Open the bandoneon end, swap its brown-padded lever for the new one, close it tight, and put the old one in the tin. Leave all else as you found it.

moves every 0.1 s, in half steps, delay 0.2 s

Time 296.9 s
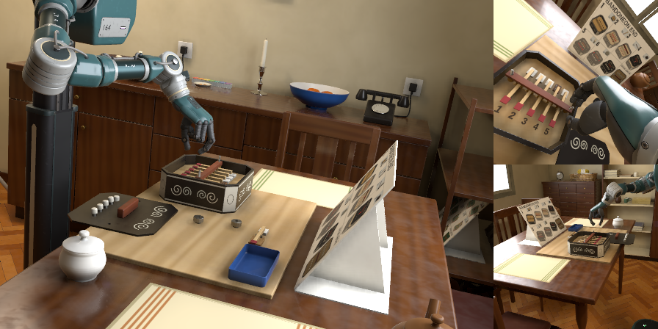C516 R476598619498600500596502472026t515527624i524568625m506567625r490540566l479539560e393548562

R527542535
R509532516
R501520504
R498512501
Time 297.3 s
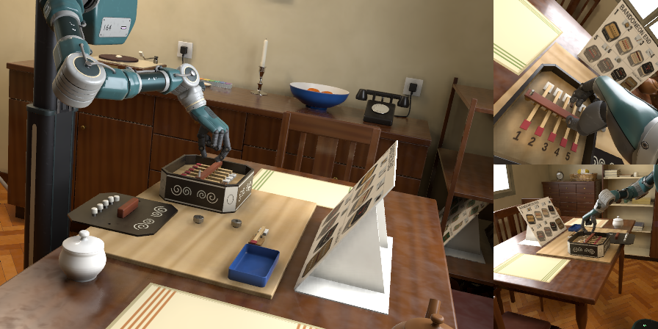C516 R485606629499600500596501472026t515527624i524568625m506567625r490540566l479539560e406555573

R498506501
hold
hold
R498512501499500498500
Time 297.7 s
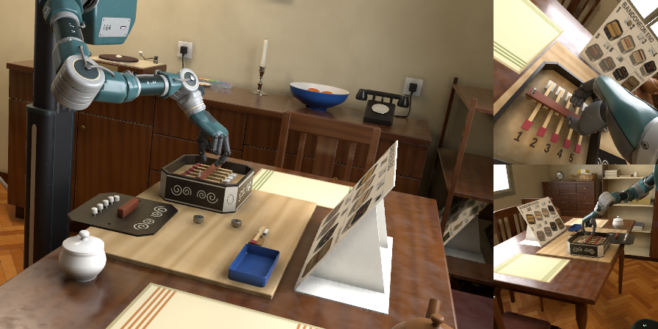C516 R485608629499600500596501472026t515527624i524568625m506567625r490540566l479539560e406557573

R498522501
R497524503
R498520501t500501500i500497500m500498500
R498516501t500504500i500495500m500495500
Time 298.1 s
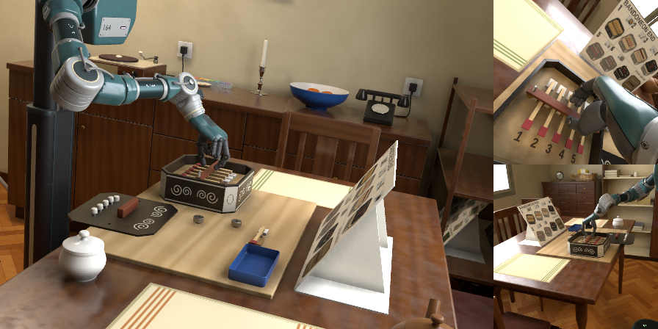C516 R485611629500600500596500472026t515527624i524568625m506567625r490540566l479539560e405558574

R500510503i500495500
Ri500495500m500495500
Rt500503500i500495500m500495500
Ri500495500m500495500
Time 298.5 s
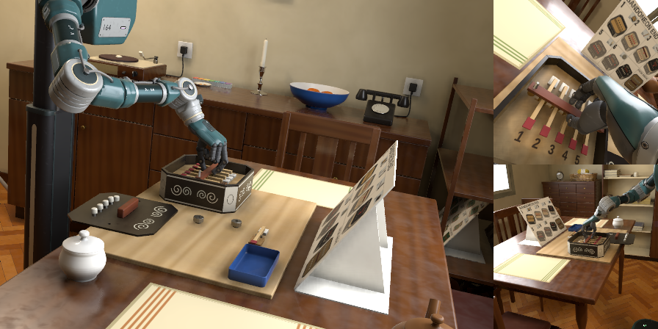C516 R485615629500600500596500472018t515530624i524563625m506563625r490540566l479539560e404559575

Rt500503500i500494500m500495500
Rt500501500i500498500m500499500
Rt500507498i499497498m500498498r500500499l500500499
Rt501512496i499496497m500496497r500500497l501500497
